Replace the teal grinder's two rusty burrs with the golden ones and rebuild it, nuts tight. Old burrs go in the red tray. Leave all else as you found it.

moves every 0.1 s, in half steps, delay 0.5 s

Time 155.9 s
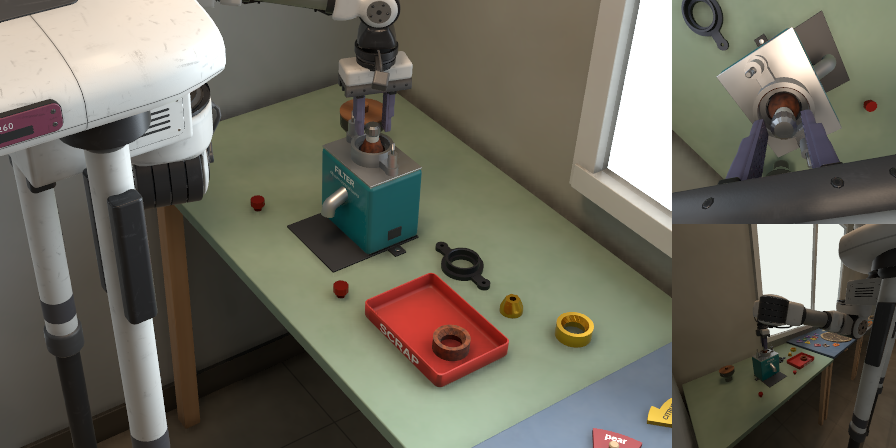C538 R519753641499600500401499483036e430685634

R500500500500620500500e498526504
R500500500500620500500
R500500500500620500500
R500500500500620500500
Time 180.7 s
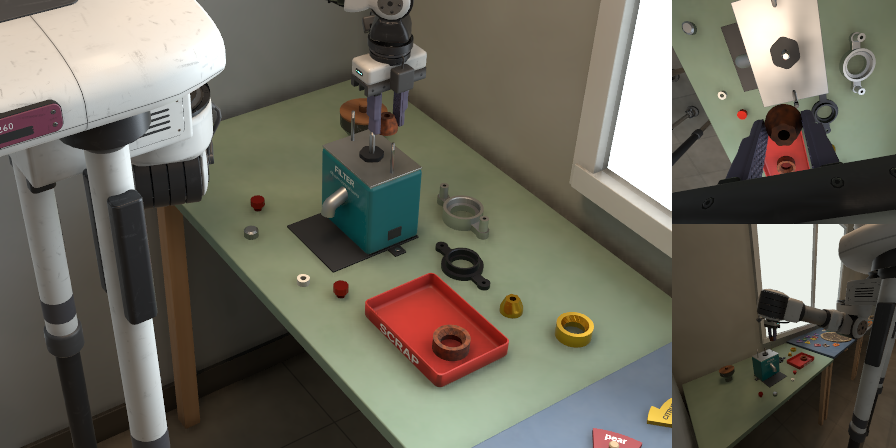C538 R525742624500600500584500554036e434680633

R525592417
R520602432
R515610450
R509610465
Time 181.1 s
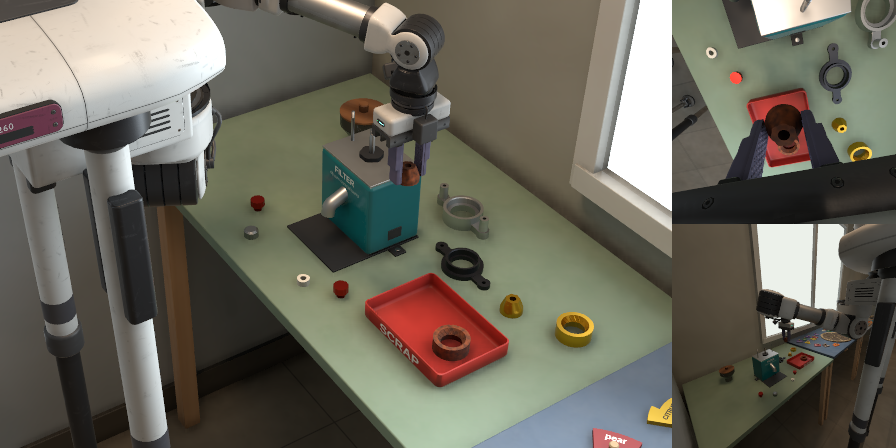C538 R532751600499600501584500554036e447680634

R504590480
R501562492
R500532497
R500510500
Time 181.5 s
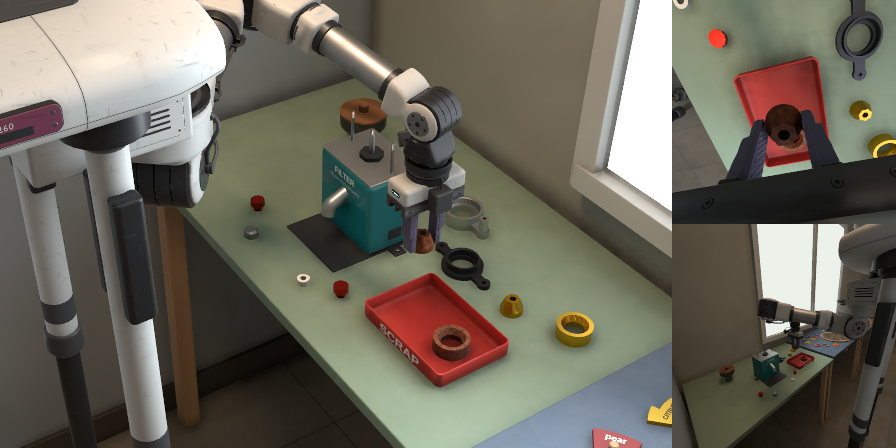C538 R537768585499600500584500554036e465687634

hold
hold
hold
R500520500
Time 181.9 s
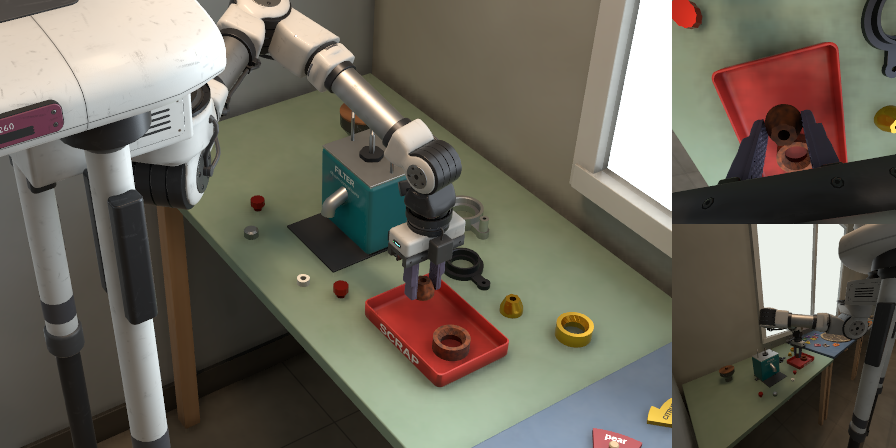C538 R538788580500600500584500554036e473698634

R500542497
R500554497
R500550500
R500536500
R500520500
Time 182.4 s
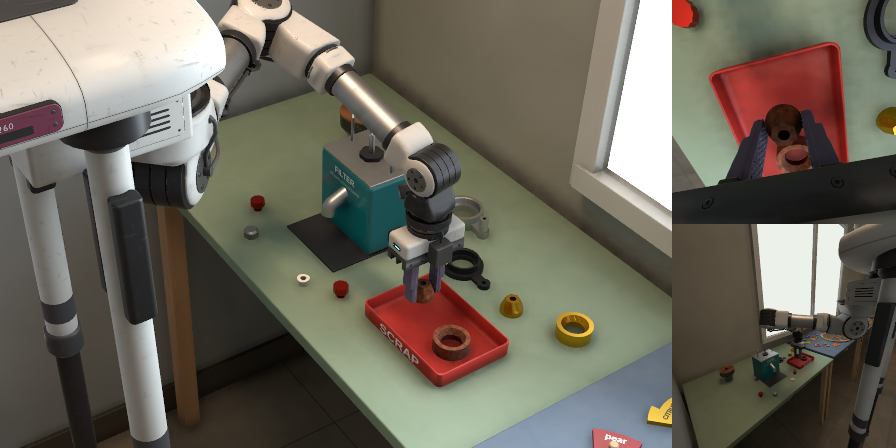C538 R538789580500600500584500554036e473699634

R500508500
hold
hold
R500502500500500500514
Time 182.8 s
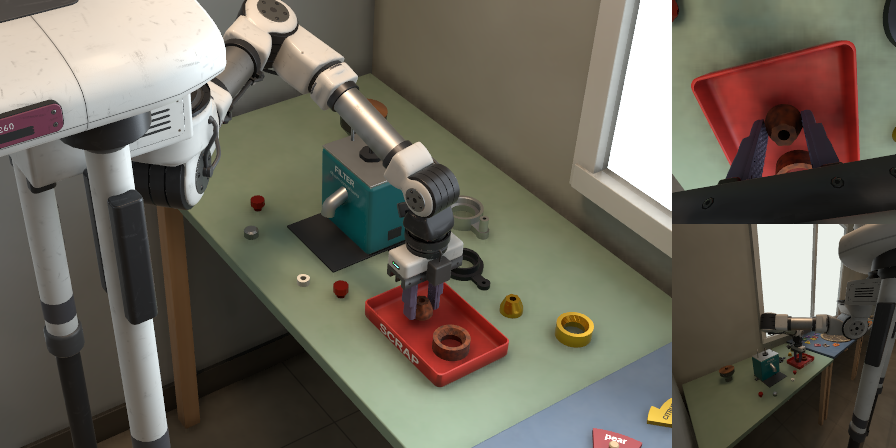C538 R538797579499600500584500554036e475704634

R500500500500500500518
hold
hold
hold
R500496500
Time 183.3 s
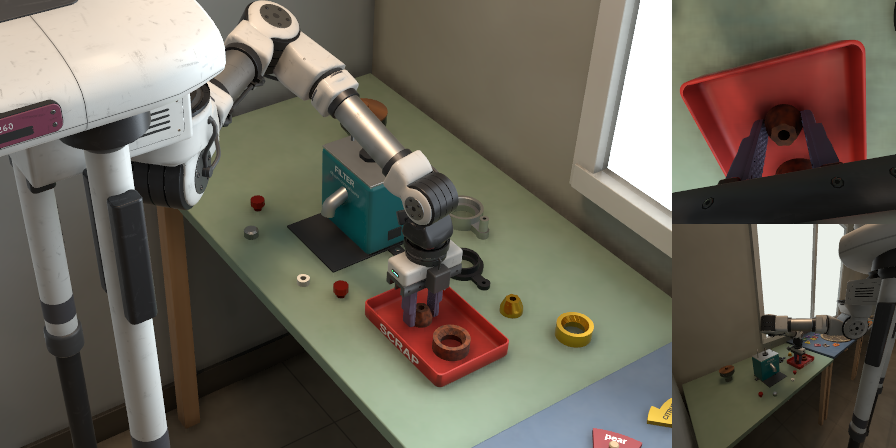C538 R538801579500600500584500554036e476706634

R500486500
R500472500
R500462500
R504460502
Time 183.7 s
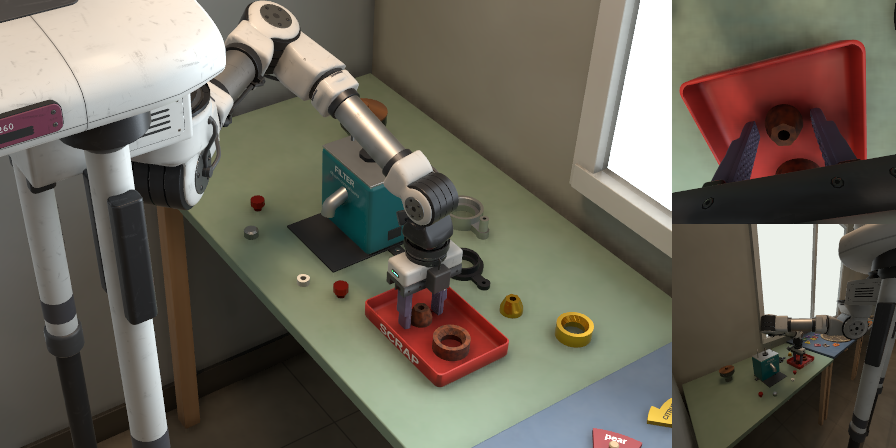C538 R538801579500600500584500554054e476706634

R524468506
R549480510
R582490518
R609494524
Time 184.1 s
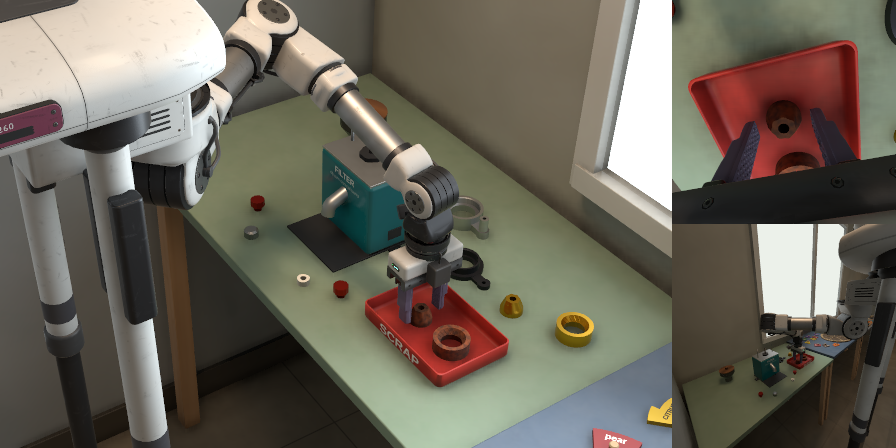C538 R538797579500600500584500554054e475704634

R622496526
R617498525
R592500520
R564500515
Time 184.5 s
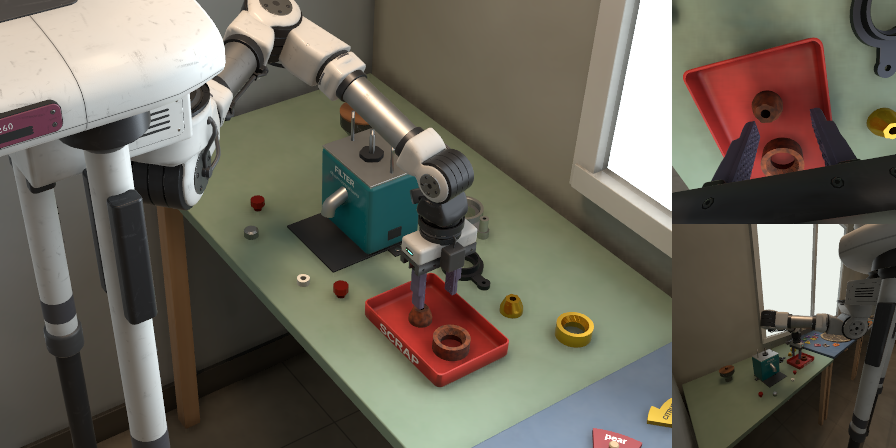C538 R545791581500600500584500554054e477701633

R534500508
hold
hold
hold
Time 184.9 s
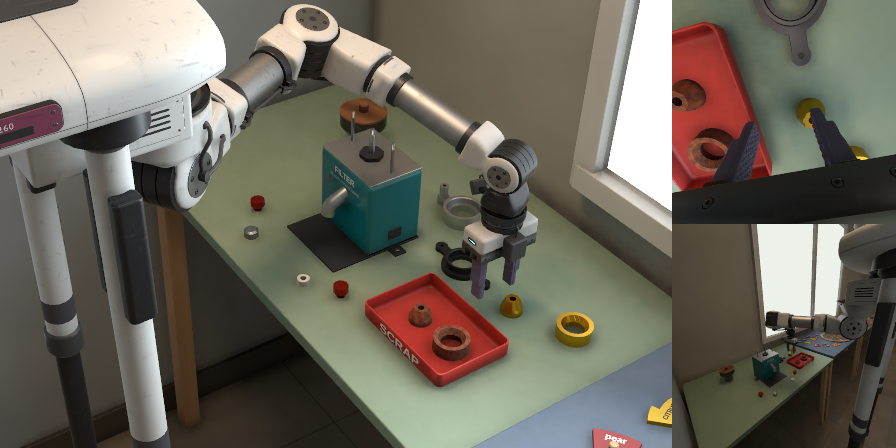C538 R567790585499600500584501554054e491704627

R500522497
R502544493
R502554493
R500548497
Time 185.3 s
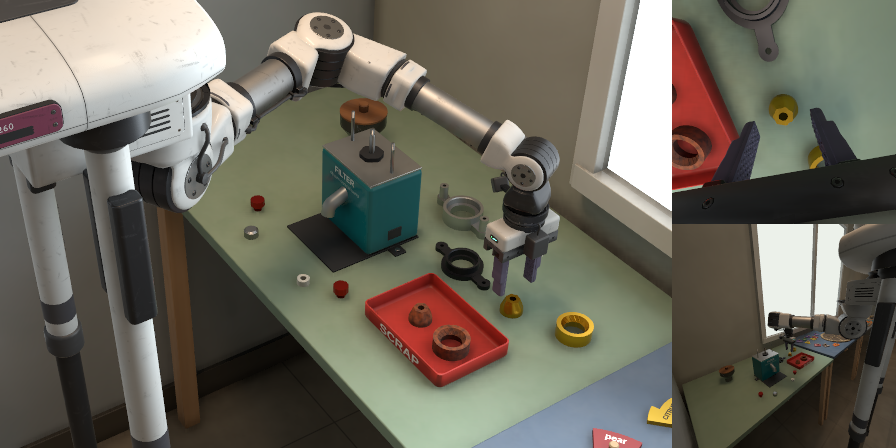C538 R575790587499600500584501554054e497705623

R500530500
hold
hold
hold
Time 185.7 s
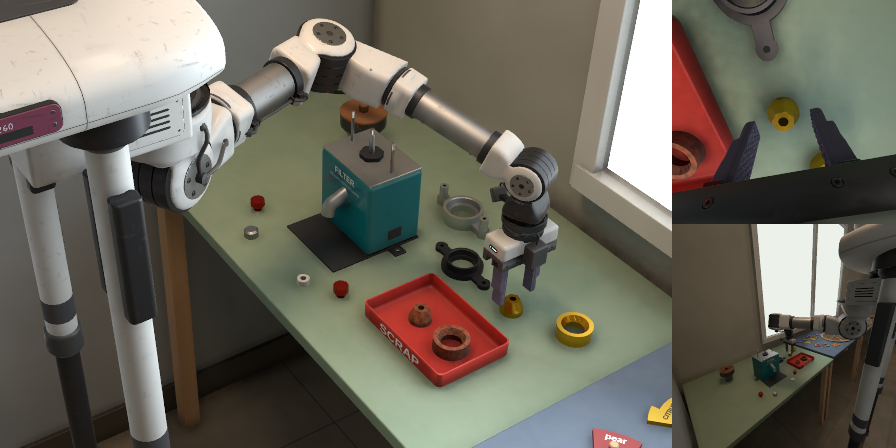C538 R576796586500600500584500554054e498708623

R500502500500500500475
R500504500500500500460
R499502498500500500460
R499500498500500500460
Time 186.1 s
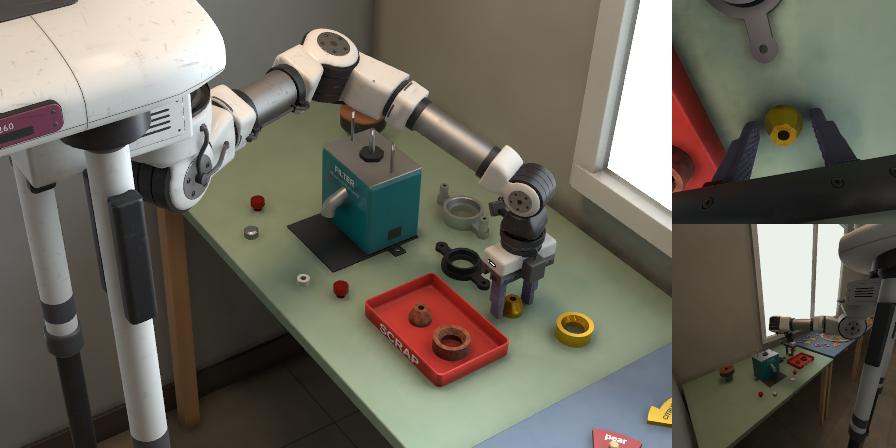C538 R576801586500600500584500554054e499711622

R500500500500500500460
R501498502
R500488500
R500472500
R497440503
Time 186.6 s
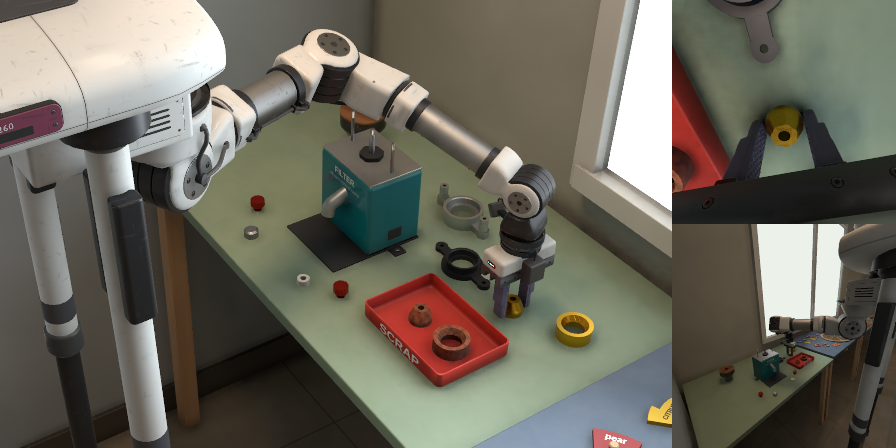C538 R575802586500600500584500554037e499712622

R492410509
R482388521e463444522
R467382535
R453386547
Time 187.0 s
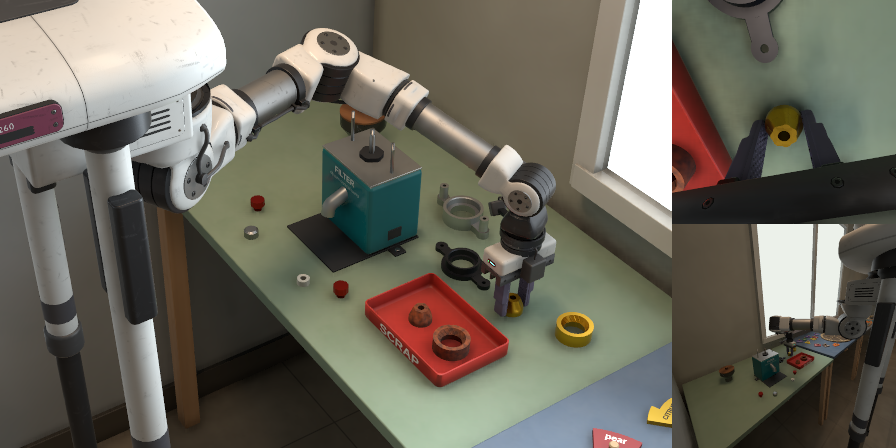C538 R576801586500600500584500554037e498711622

R443392556
R433404567
R426416573
R420428578
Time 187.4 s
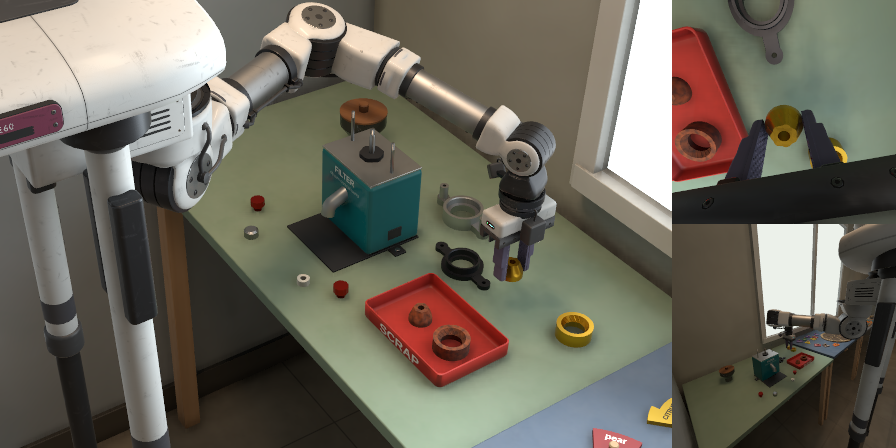C538 R573781589500600500584500554037e494702625

R417436584
R414446587
R411456589
R408468592
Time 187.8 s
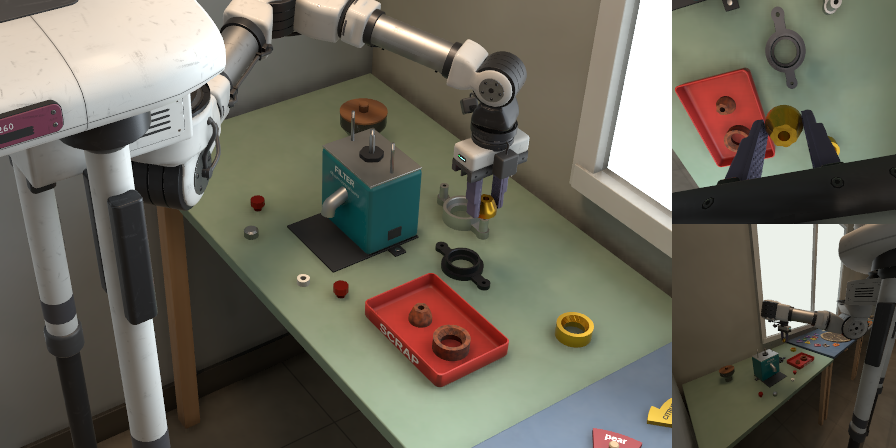C538 R560760601500600500584500554037e478689631

R408478592
R414494584
R426510570
R453526547
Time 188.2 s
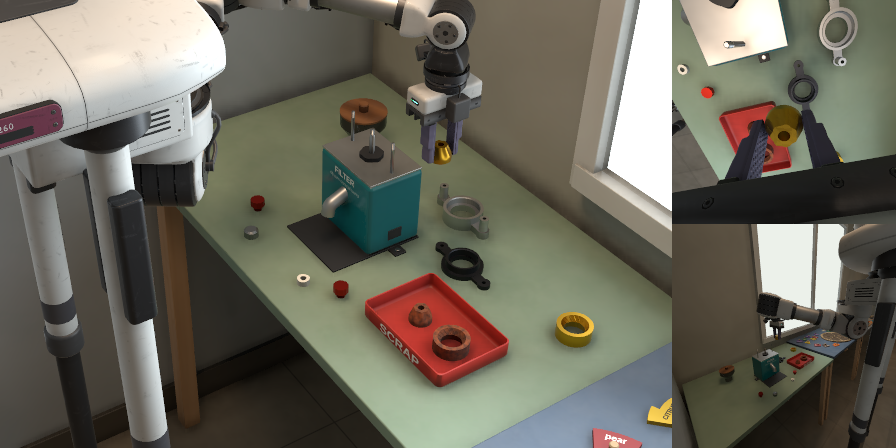C538 R542747619500600500584500554037e456682634

R477532523
R495522507
hold
hold
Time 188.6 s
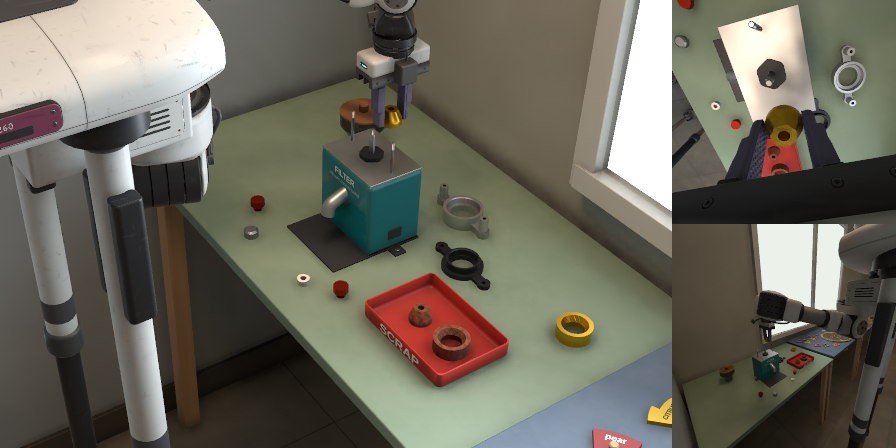C538 R526744635500600500584500554037e435681634

R499498498
hold
R500502500
R500506500
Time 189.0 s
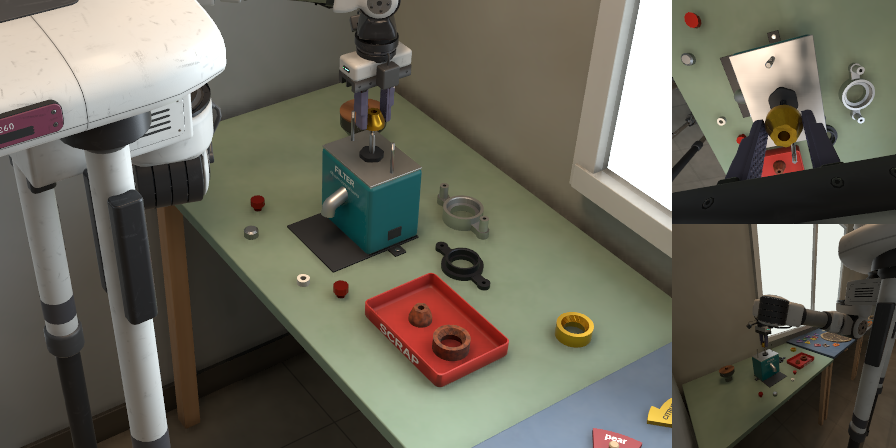C538 R519749642500600500584500554037e429684634

R500514500
R499520498
R499524498
R500526500
R500526500
R500526500
